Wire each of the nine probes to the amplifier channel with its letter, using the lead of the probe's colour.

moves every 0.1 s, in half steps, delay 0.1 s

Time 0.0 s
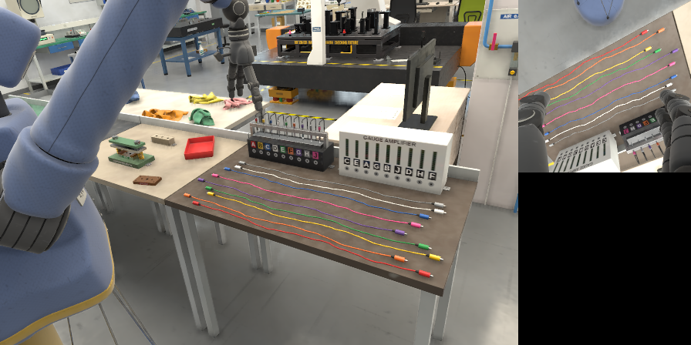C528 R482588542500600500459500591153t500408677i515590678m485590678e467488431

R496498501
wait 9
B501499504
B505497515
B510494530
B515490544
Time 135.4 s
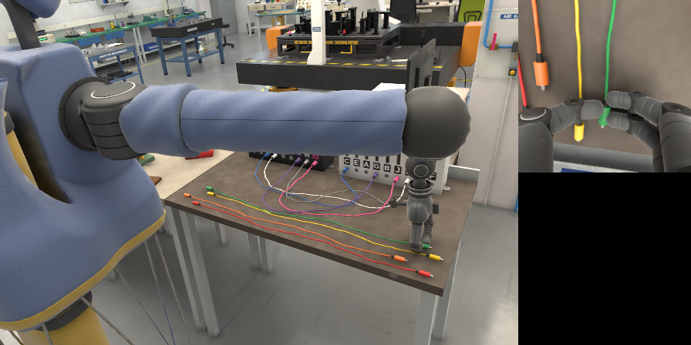C528 R601693472505599490551506586003t500487658i515511658m485513660e558560391

R493426509502474498500
R486426526504466497500
R481438546504464497500e501480508
R476460568504462499500
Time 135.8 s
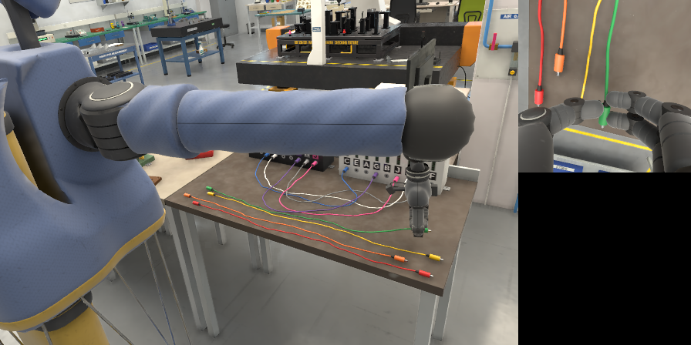C528 R599680477509599494531503595003t500487658i515511658m485513660e557556388

R471478588504460499500
R467490596504462499500
R467494598504462499500
R465496597506462499500e514492567
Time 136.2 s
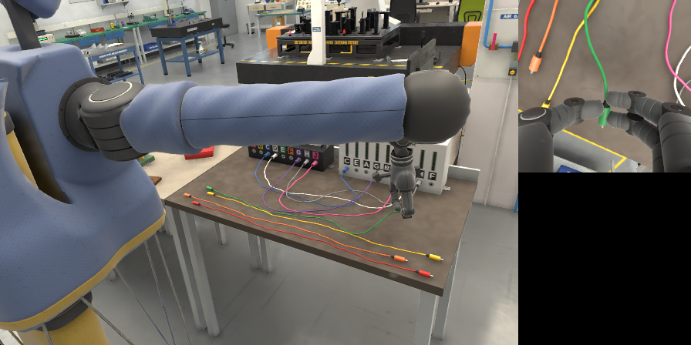C528 R593677497510600500503500600003t500487658i515511658m485513660e560554399

R465496599506462499500e514490565
R465494601506460499500e513494569
R465494601506460501500e511492573
R467500598506462501500
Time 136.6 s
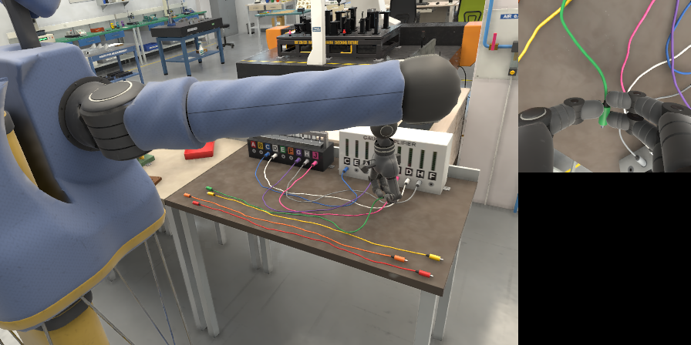C528 R586678518509599506474497597003t500487658i515511658m485513660e562552414

R467494600506462501500
R467496598506462501500
R467494600506462501500
R469494600506462501500e501496583
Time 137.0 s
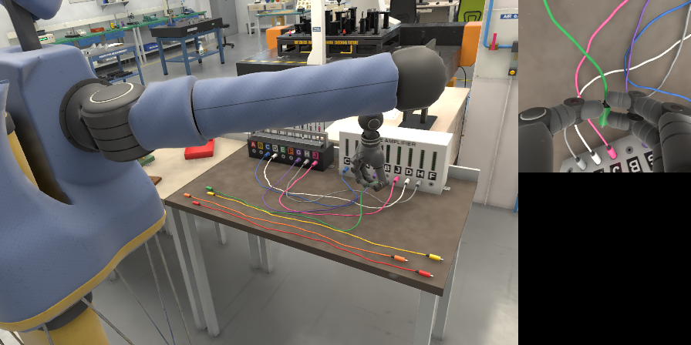C528 R580677537506599511451493587003t500487658i515511658m485513660e563552426

R467496600505460503500
R469498598505462503500
R470502596505462503500
R483516586506464501500
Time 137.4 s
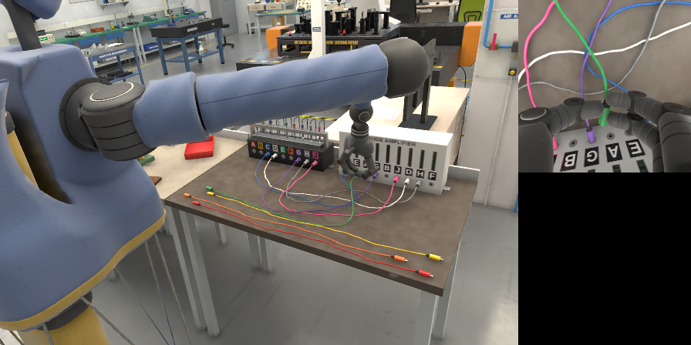C528 R573678561499599515427489567003t500487658i515511658m485513660e562551449

R495530572506468501500
R506540550504474501500e491524560
R511538533502482502500e492522550
R506524515502490500500e494516529
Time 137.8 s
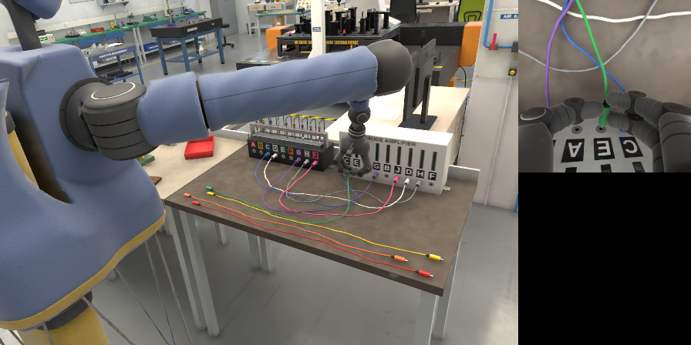C528 R574686573494599516415486551003t500487658i515511658m485513660e560555462

hold
R498494498
hold
hold
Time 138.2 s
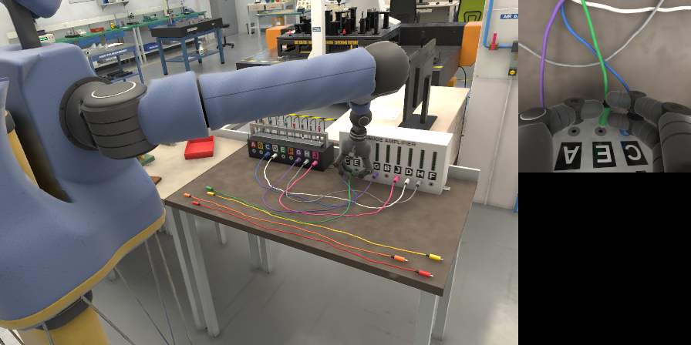C528 R574687574494598517414486550003t500487658i515511658m485513660e560555462

hold
hold
R496496501
R496496501
hold
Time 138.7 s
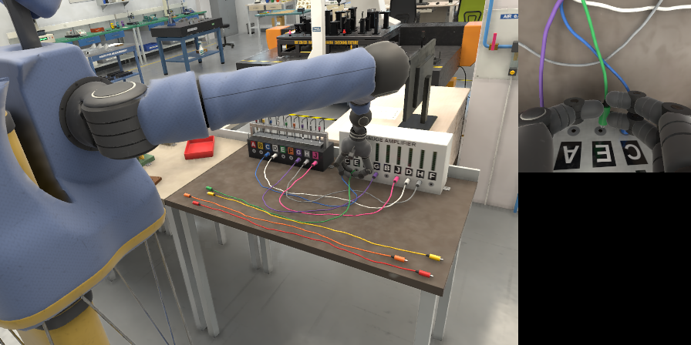C528 R574687574494598517414486550003t500487658i515511658m485513660e560555462

hold
R503500504496500503500
R505502507495502505500
R506502511494502503500
R505500509496500501500
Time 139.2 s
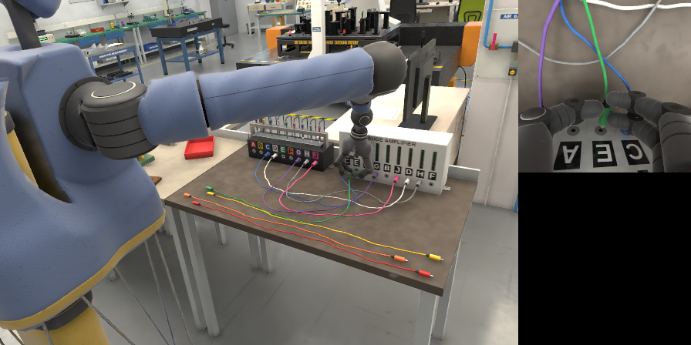C528 R575688575492599515415486550003t500487658i515511658m485513660e559556465

R504498510
R505498507
R505498509
R508498513
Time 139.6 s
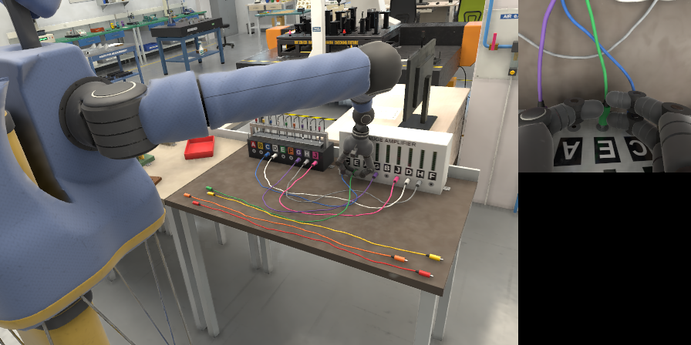C528 R576688577491599513415486550003t500487658i515511658m485514660e558556469

R509498517
R511498519
hold
hold
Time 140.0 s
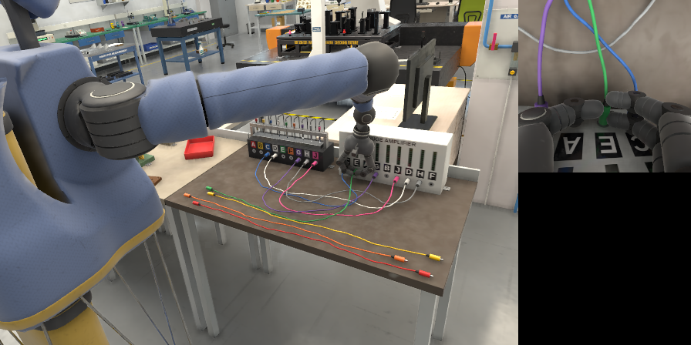C528 R577688578491599513415486550003t500487658i515511658m485514660e558557471

R501498504
R498498500i500482490m500479488
R498496498t500517488i500487493m500484491
Rt500505496i500498499m500495497
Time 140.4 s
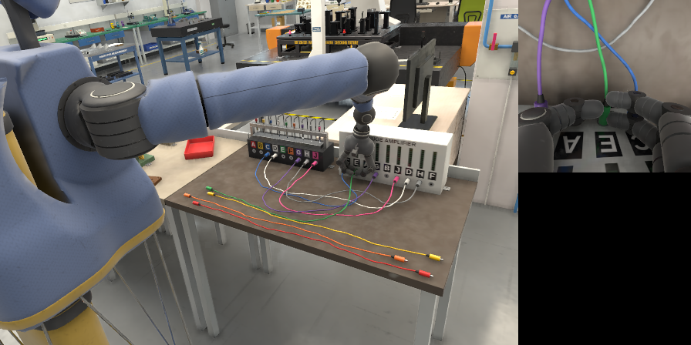C528 R577688578492599513415486550003t500487658i515511658m485514660e558557470

Rt500496500i500505502m500502500
Rt500494500i500506502m500504500
R498496500t500494501i500507502
Ri500504501m500503500
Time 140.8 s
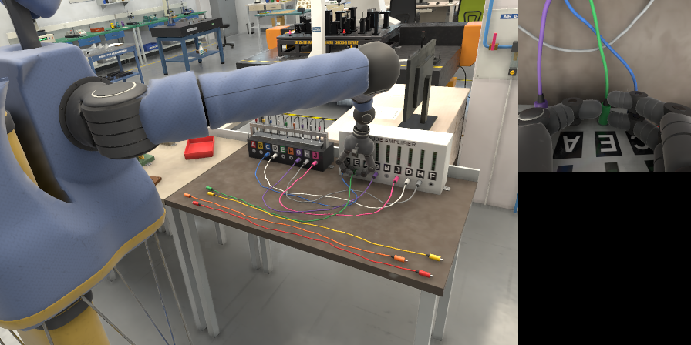C528 R577688578492599513415486550011t500483658i515515660m485516660e558556470

Rt500499500i500501500m500501500
hold
R496496499m500499500
R496494499t500501500
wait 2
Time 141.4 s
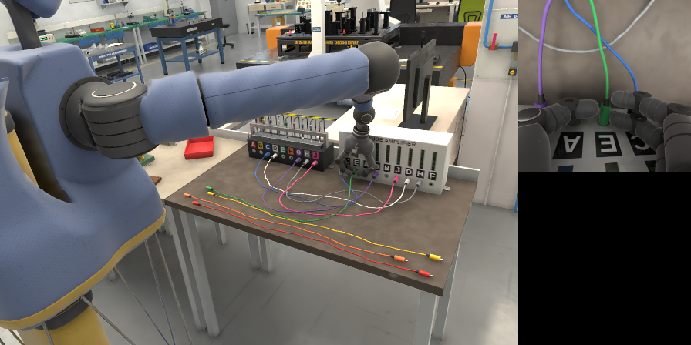C528 R577688578492599513415486551014t500481659i515517660m485517660e558556470

hold
R493476493500498500500t500496500i500504500m500504500
R484452488500494500500
R459432482500484498500e501458484
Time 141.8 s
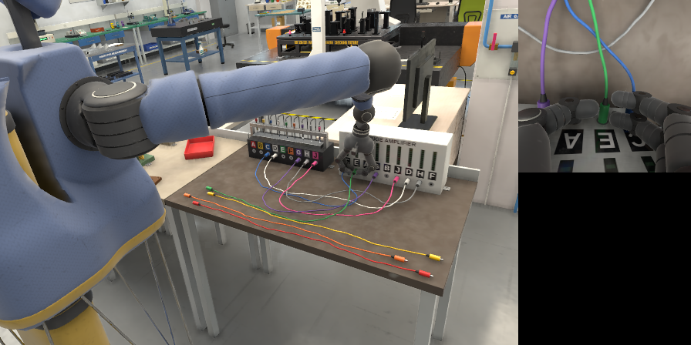C528 R577685577492599513414486550016t500480659i515519660m485519660e558555469

R430432481497476496500
R406452493499470496500
R391478505500468498500
R382496512498468498500
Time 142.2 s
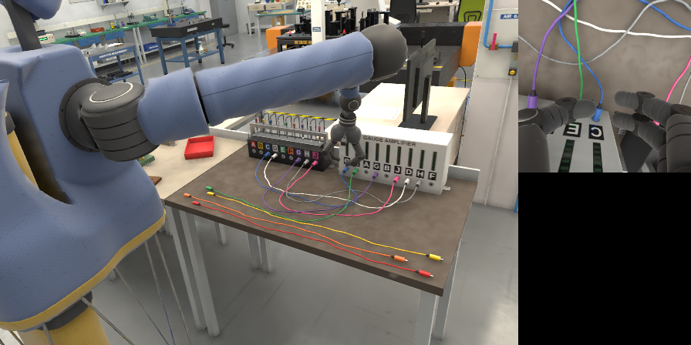C528 R558674575492599512405489530021t500478659i515521660m485521660e559546465

R383500516498468498500e490490538
R379500517500468498500e488492542
R383498514502468498500e488494540
R383500514500470498500e487498545
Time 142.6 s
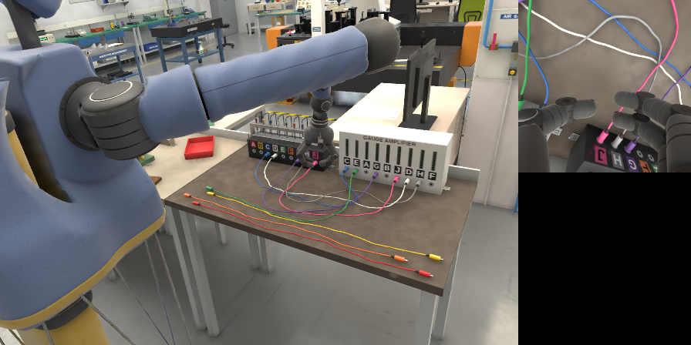C528 R534674578492599509401491508021t500478659i515521661m485521660e556543472

R383500514500468498500e484502551
R381500517502468498500e480500556
R383502516502468498500e480496554
R385500516502470498500
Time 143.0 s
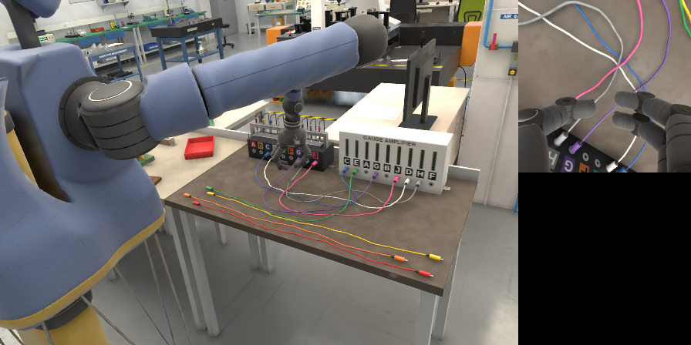C528 R513675581492599508401493487021t500478659i515521661m485521660e553542481

R383500514502470498500
R381498515502468498500
R381498517502468498500e466496568
R383500516502470498500e462496571
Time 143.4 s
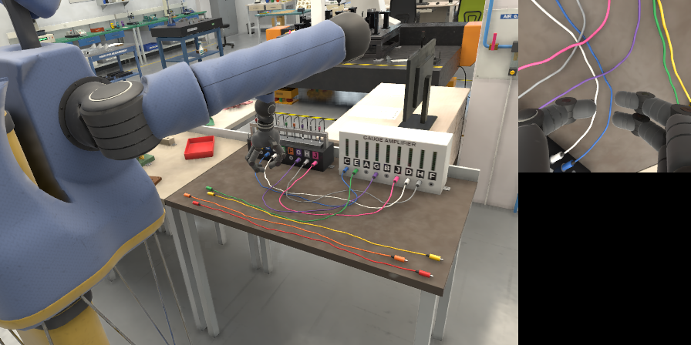C528 R485675585492599508408496462021t500478659i515521661m485521660e545541498

R383500516502470500500e459502571
R383500516502468500500e458504569
R385502516504468499500e456506568
R385504516504470497500e449508573
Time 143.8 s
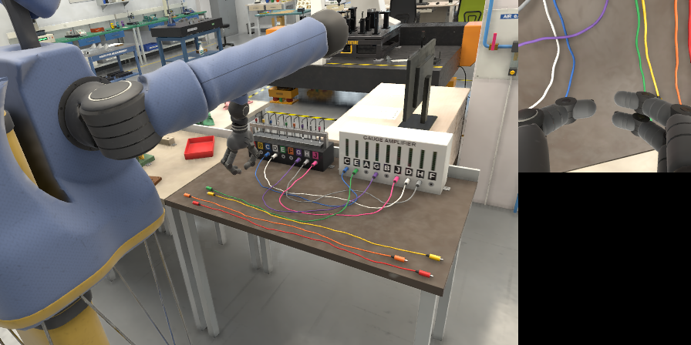C528 R461676588492599508419498442021t500478659i515521661m485521660e535541514

R385510514502472498500e443512576
R385516514502472500500e442518572
R389522513504472499500e442522568
R408522510504478499500e452526554
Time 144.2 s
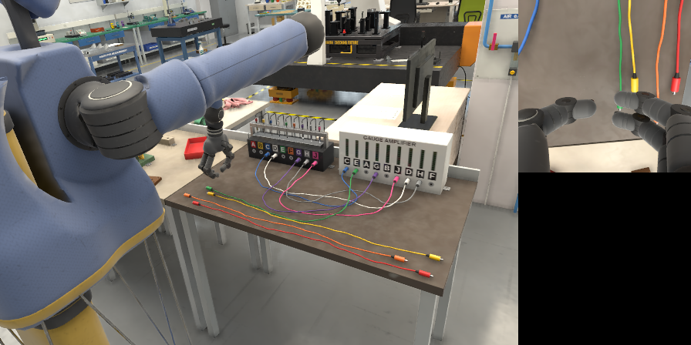C528 R437679591492599508432500426021t500478659i515521661m485521660e522543530

R430518507502484500500e464520540
R462510504502492502500e481510519
R486502500500496502500e495506505
Re504506497
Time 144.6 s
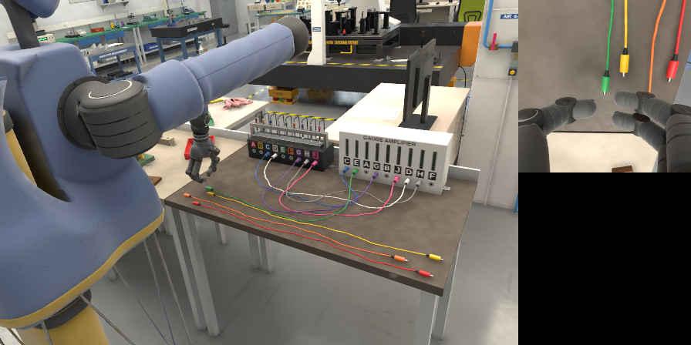C528 R428682592491599508439501421021t500478659i515521661m485521660e516545536

R500496500500500500500
R498502500t500504500i500496500m500496500
R503512495492500503500t500506498i500496498m500496498
R513524492481500509500t500503500i500496500m500497500
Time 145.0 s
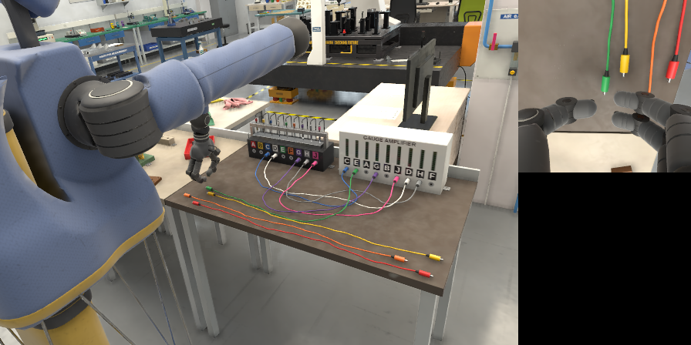C528 R428683592490599506439498421016t500481658i515519660m485519660e516546535

R522538488474498512500t500505498i500496498m500497498
R524546488472498513500t500509496i500493497m500493497
R515546492479500509500t500500499i500498500m500499500
R505538495t500496502i500502502m500501502
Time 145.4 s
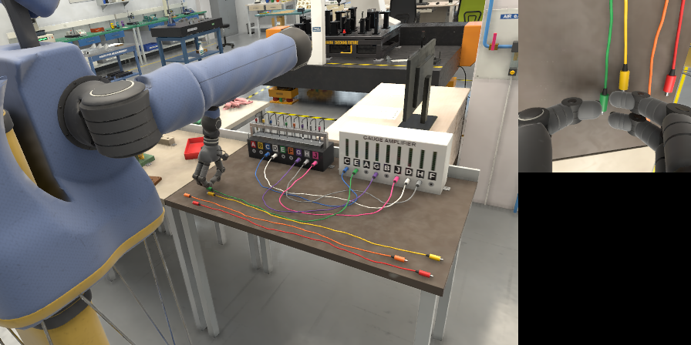C528 R433692589482598488440479423004t500487655i515513658m485514658e517555535

R500522498498500500500t500494503i500504502
hold
hold
Rt500504501i500496500m500496500
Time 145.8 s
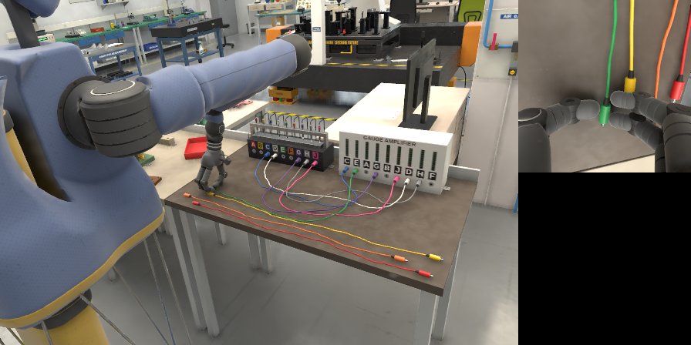C528 R433695589481597487440478423012t500482658i515517660m485516660e517557536

Rt500505501m500495500
Ri500495500m500495500
Rt500501500i500495500m500501500
Rt500499499i500495500m500501499
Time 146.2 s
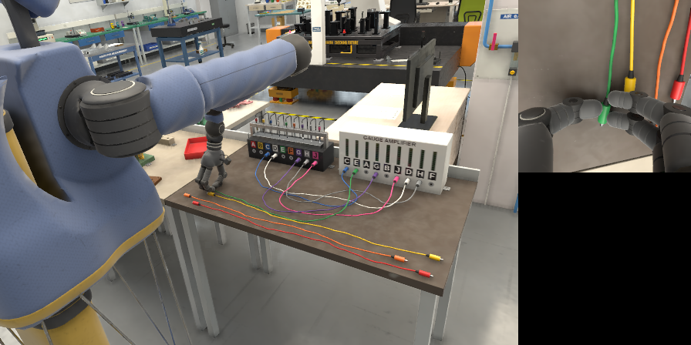C528 R433695589481597487440478423006t500485659i515513660m485514661e517557536

Rt500504497i500497498m500495497
hold
Rt500503499i500500499m500496499
Rt500504498i500499499m500496499
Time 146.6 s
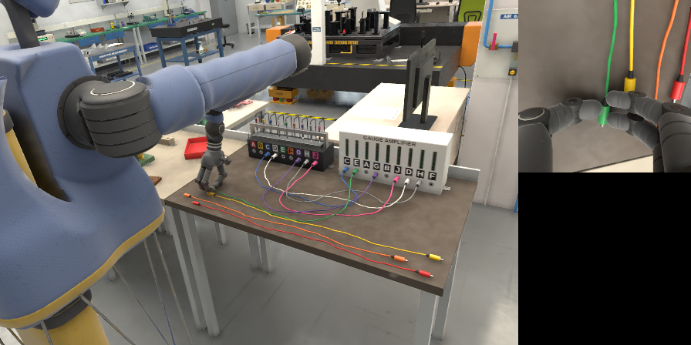C528 R433695589481597487440478423005t500485658i515511659m485514660e517557536

hold
Ri500498499m500495498
R496496499t500505498
R496486499t500505497i500497498m500494497
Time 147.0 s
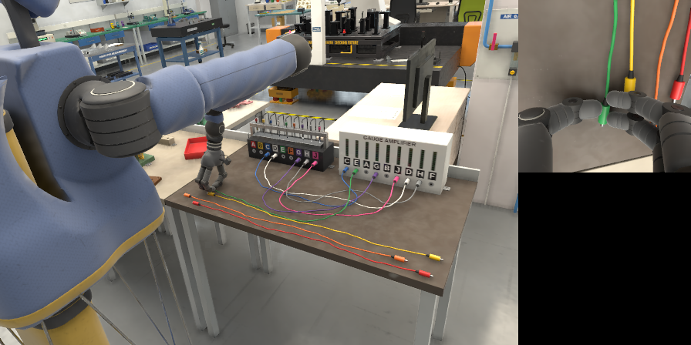C528 R433695589481597487440478423005t500485659i515511659m485514660e517557536

R498470500500504500500
R502444500500514500500t500506496i500496498m500493497e516468483
R506426501500526498500
R519426507502534498500t500507496i500495498
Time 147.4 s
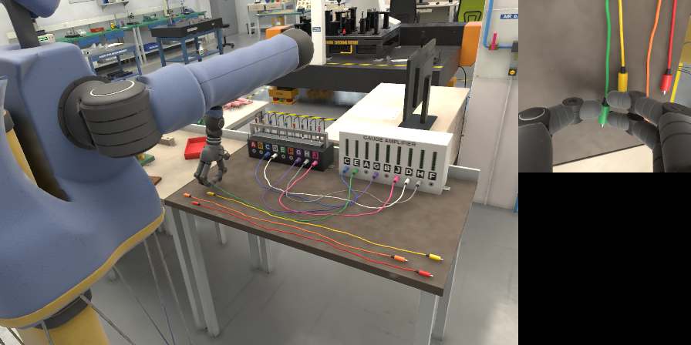C528 R434685589481597489433479429005t500485659i515511659m485514660e520551532

R536440513502536498500
R554462520500538500500t500508495i500495497m500492496
R567482528500538498500
R574494531500538498500t500510495i500494497m500491496e531504465
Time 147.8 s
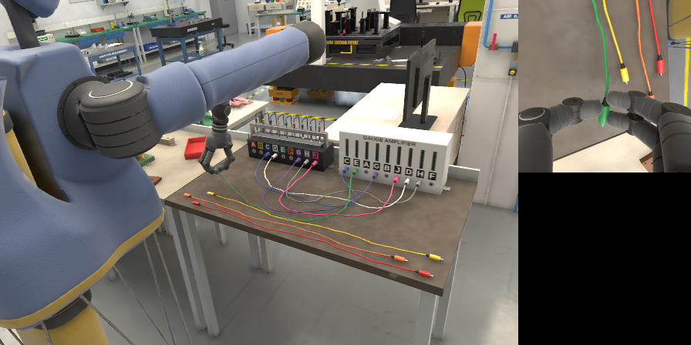C528 R445677594480598495416480450005t500486659i515511660m485514660e528548524

R576496531500538498500e527504467
R575496529502540498500t500510494i500493496m500490495e531508463
R575496529502540498500
R575496529501538496500t500511493i500492495m500489494
